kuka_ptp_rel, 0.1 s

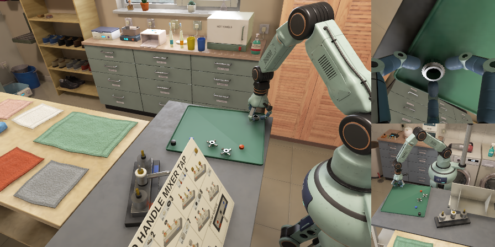R joints 49 43 101 7 33 -66, 327 -392 8, 1 0 -100, 98 18 1, 42, tips 0 -30 133, 25 14 133, -25 15 132. Torso joints 312. Base. Camera 262 685 738, 32 -75 -59, -93 -36 -5

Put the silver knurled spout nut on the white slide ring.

GRIP(32.3)
SET_thumb({thumb_x 0.0, thumb_y 3.5, thumb_z 0.0})
SET_index({index_x -2.1, index_y -1.6, index_z -0.1})
SET_middle({middle_x 2.1, middle_y -1.1, middle_z -0.1})
